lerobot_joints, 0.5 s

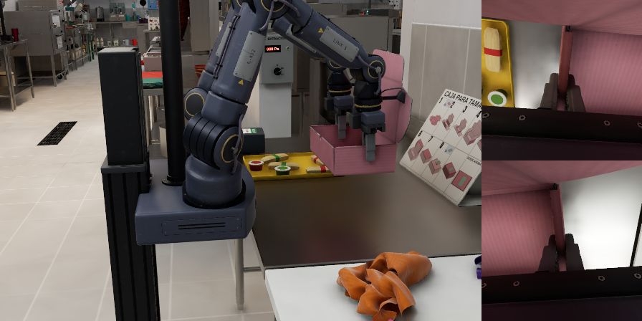R joints -42 31 -35 101 -4 53 12, 462 -135 984, 7 1 -100, 1 -100 -1, 9. L joints -35 30 -20 100 -13 55 25, 459 105 982, 6 0 -100, 1 -100 0, 9. Torso joints 513. Base. Camera -1 -1405 1366, 10 95 -28, 99 -11 -2
{"right_j1.pos": -42.1, "right_j2.pos": 30.6, "right_j3.pos": -34.9, "right_j4.pos": 100.8, "right_j5.pos": -3.9, "right_j6.pos": 53.0, "right_j7.pos": 12.1, "right_grip.pos": 8, "left_j1.pos": -34.6, "left_j2.pos": 30.4, "left_j3.pos": -19.6, "left_j4.pos": 99.6, "left_j5.pos": -13.0, "left_j6.pos": 54.7, "left_j7.pos": 25.3, "left_grip.pos": 8, "t1.pos": 512.9, "forward.pos": 0.0, "left.pos": 0.0, "turn_left.pos": 0.0}

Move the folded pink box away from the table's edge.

{"right_j1.pos": -36.0, "right_j2.pos": 36.9, "right_j3.pos": -32.5, "right_j4.pos": 113.7, "right_j5.pos": -2.3, "right_j6.pos": 33.0, "right_j7.pos": 10.0, "right_grip.pos": 7, "left_j1.pos": -34.0, "left_j2.pos": 38.8, "left_j3.pos": -19.4, "left_j4.pos": 110.9, "left_j5.pos": -14.2, "left_j6.pos": 35.3, "left_j7.pos": 29.4, "left_grip.pos": 6, "t1.pos": 513.0, "forward.pos": 0.1, "left.pos": 0.0, "turn_left.pos": 0.0}
